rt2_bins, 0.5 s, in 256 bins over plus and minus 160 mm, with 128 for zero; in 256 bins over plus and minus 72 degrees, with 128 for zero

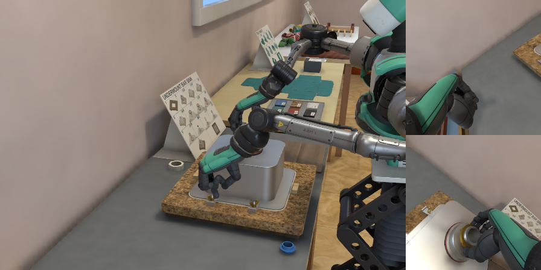R 446 -24 998, -1 1 -100, 100 -1 -1, 54, tips 14 14 124, 21 82 126, 4 82 126, -13 75 122, -27 78 109. L 421 415 1003, 1 0 -100, -100 -9 -1, 0, tips 22 -44 81, 17 -48 125, 6 -43 75, -10 -40 66, -22 -38 60. Base. Camera 167 1330 1513, 28 -89 -36, -95 -30 0

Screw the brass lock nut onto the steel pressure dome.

0 128 128 122 128 128 128 148 127 108 133 129 141 129 127 136 129 128 128 128 128 128 128 128 128 128 128 128 128 255 128 128 128 128 128 128 128 128 128 128 128 128 128 128 128 128 128 128
